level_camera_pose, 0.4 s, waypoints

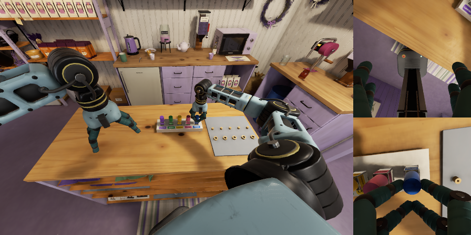R 130 536 496, 0 100 0, 100 0 -7, 20, tips 18 -18 130, 19 18 131, -19 5 130, -19 -5 130. L -199 324 225, 0 100 0, 84 0 54, 112, tips 19 66 131, 19 -66 131, -19 -66 131, -19 66 131. Head -33 47. Camera 637, 0 73 68, 100 0 0
R533634374500600500600500493020t500500500i500500500m500500500r500500500 L450581306500600500584500554112t500500500i500500500m500500500r500500500 E500500

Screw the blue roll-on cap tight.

R531634374500600500595500468004t500520491i500468483m500473482r500527482 L450581306500600500584500555112
